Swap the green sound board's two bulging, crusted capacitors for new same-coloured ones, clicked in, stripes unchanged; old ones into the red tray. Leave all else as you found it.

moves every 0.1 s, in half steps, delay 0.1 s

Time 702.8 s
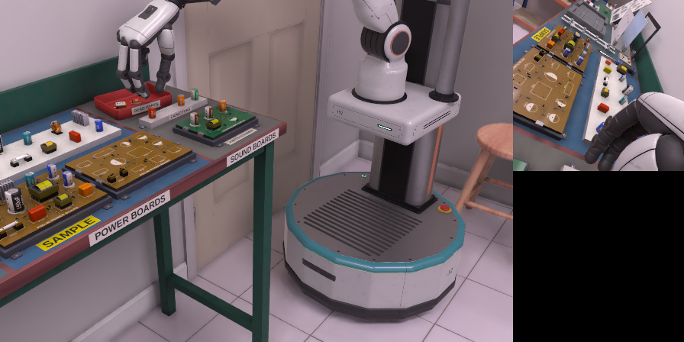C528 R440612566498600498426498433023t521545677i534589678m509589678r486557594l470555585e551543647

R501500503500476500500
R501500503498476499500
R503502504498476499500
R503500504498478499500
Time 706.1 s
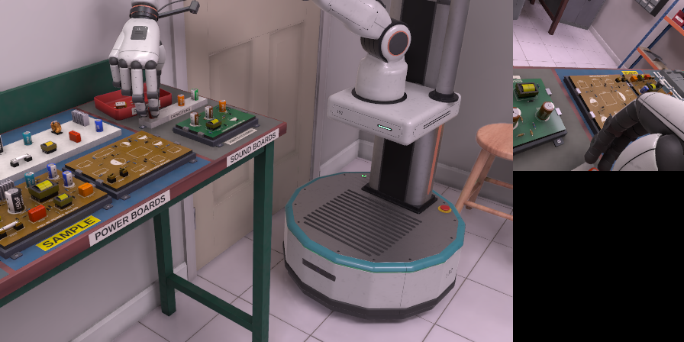C528 R440623565500600497494497400023t521545677i534589678m509589678r486557594l470555585e531565644

Rt500506500i500495500m500494500
hold
Rt500506500i500495500m500494500
Rt500505500i500495500m500494500
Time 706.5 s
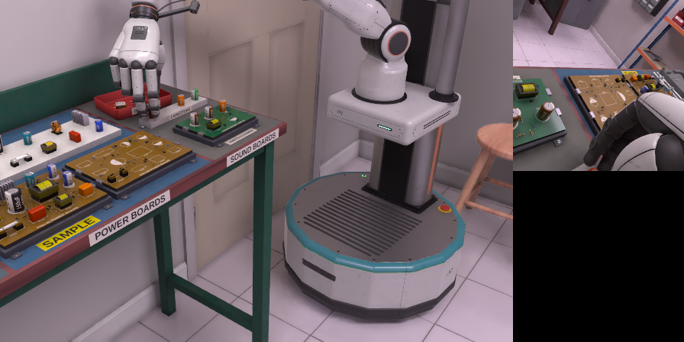C528 R440623565500600497494497400012t522550677i534584678m509583678r486557594l470555585e531564644

Rt500505500i500495500m500494500
Rt500503500i500495500m500494500
Rt500503499i500499500m500498499r500500499
Rt500507497i499498499m500498498r500501497l501501498
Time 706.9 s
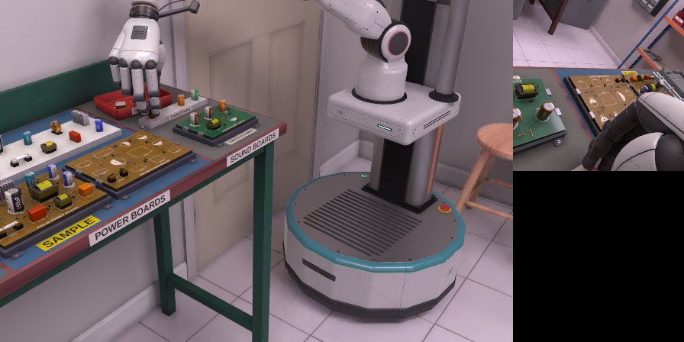C528 R440623565500600497494497400007t522551678i534580679m509579679r486557594l470555585e531564644

Ri499499499r500500496l501501496
Rr500500496
Rr500500496l500500496
Rt500505499i500497499m500497498r500500496l500501497
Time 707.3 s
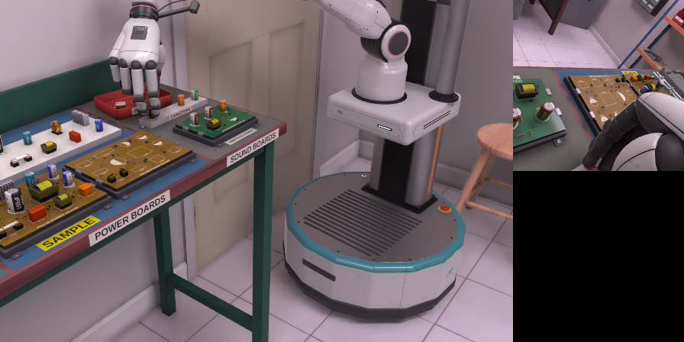C528 R440623565500600497494497400006t522553676i534582678m509580678r486557590l470556581e531564644

Rr500500496l500501497
hold
Rm500497499r500501497l500501498
hold
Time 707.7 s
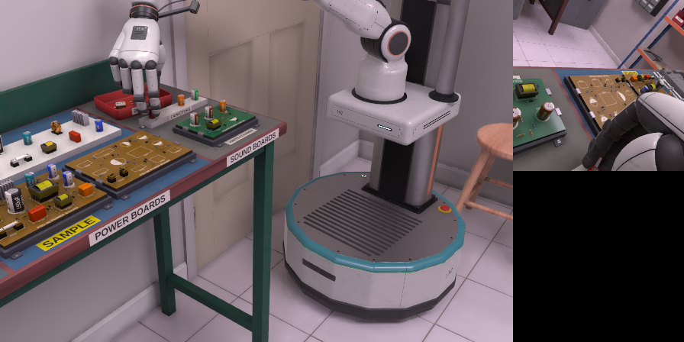C528 R440623565500600497494497400006t522553677i534581678m509580678r486557585l469558577e531564644

hold
R501492503t500506498i499497499r499502499l501500499
R501486503r499502498
R502476501l500500499
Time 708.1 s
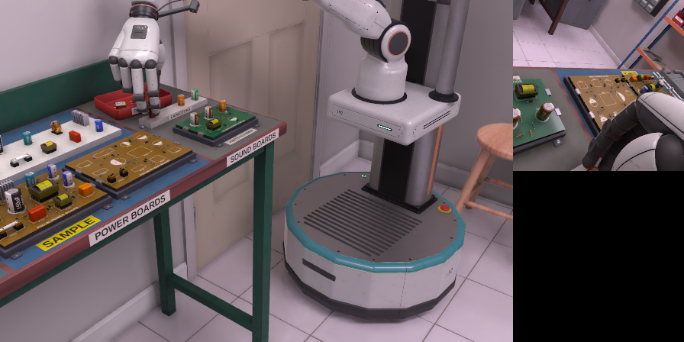C528 R440621566500600497494497400006t522553677i534581678m509580678r486559583l469558576e531565644

R504468500l500500499
R511456501500508500500r500501499
R518452500500516500500
R530462498500526500500
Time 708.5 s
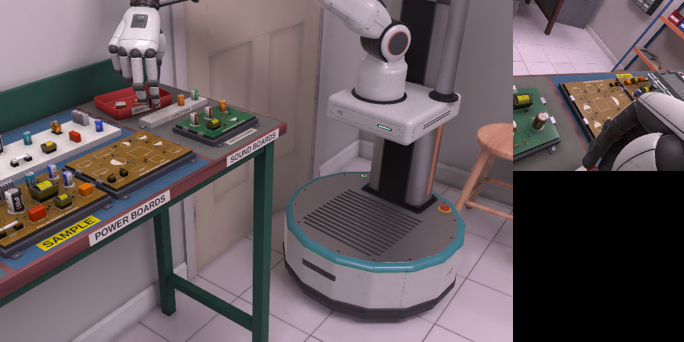C528 R441613565500600497488497401006t522553677i534581678m509580678r486560582l469558575e534560645

R537486499500532500500
R541498499500534500500
R548498498499542502500
R556496498501550503500
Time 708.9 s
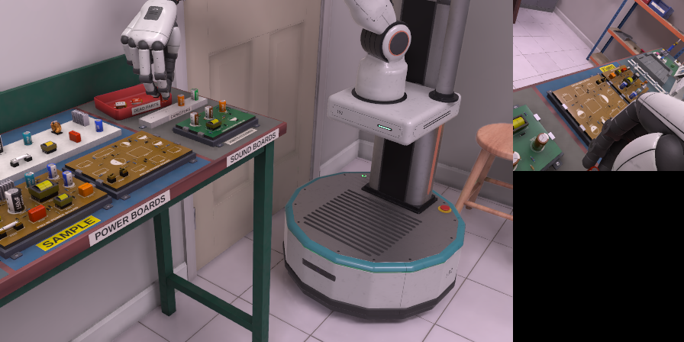C528 R448612565500600497466497406006t522553677i534581678m509580678r486560582l469558575e544548648

R560496498501552503500
R556496496502550501500
R549496497502544501500
R547498498502542501500
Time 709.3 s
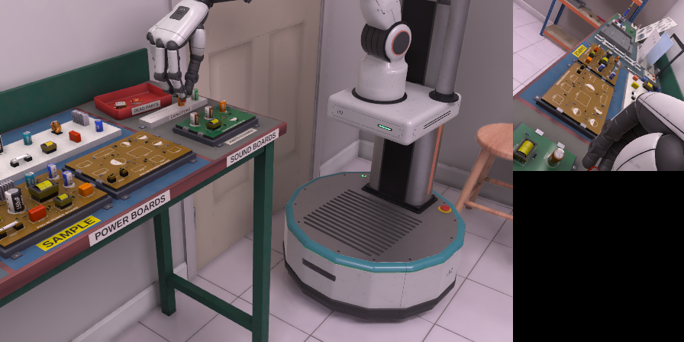C528 R460612564499600497433497426006t522553677i534581678m509580678r486560582l469558575e562535652

R547498498502540501500
R545498497502540501500
R547498498503544499500
R551498498503546499500
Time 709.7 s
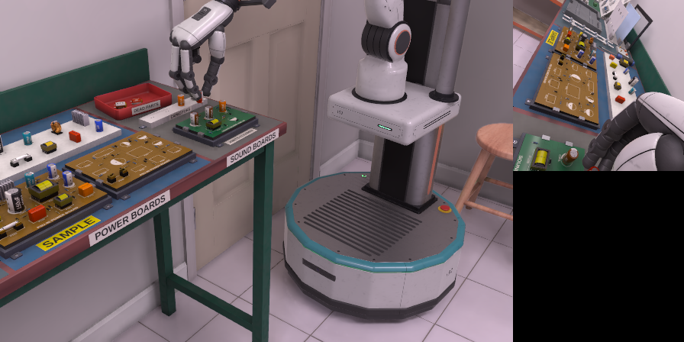C528 R470612563498600497413497451006t522553677i534581678m509580678r486560582l469558575e573531654

R556498496503552499500
R561496496504558500500
R556500498504554500500
R547504498503546499500
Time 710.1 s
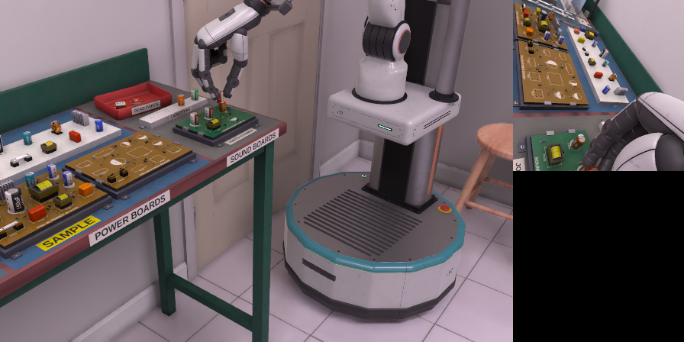C528 R484611562497600498400497493006t522553677i534581678m509580678r486560582l469558575e580529652

R530512500503528499500
R513518500503512499500
R504516502
hold
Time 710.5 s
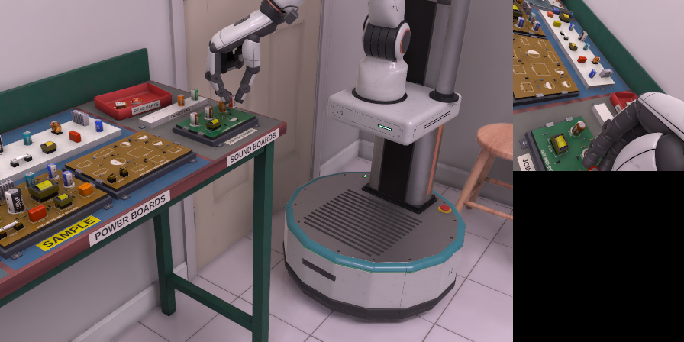C528 R488614562497600499400497507006t522553677i534581678m509580678r486560582l469558575e580530649

R501500503503500499500
R501498503
hold
Rt501506499i499496499r500500499
